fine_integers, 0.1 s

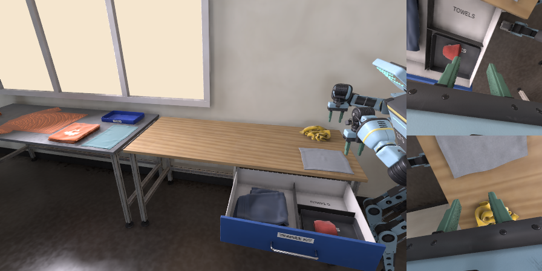R 424 -220 411, -1 0 -100, 100 -1 -1, 51. L 422 218 410, -2 0 -100, -99 -11 2, 49. Base. Camera 848 1417 1031, 26 -86 -44, -96 -28 -3
42437,-21997,41142,-22235,-22045,130,5087,42170,21828,40976,23386,-20872,-235,4934,0,0,0

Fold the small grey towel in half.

42382,-22062,39367,-22249,-22054,121,5087,42124,21831,39184,23405,-20887,-195,4934,11,-14,3
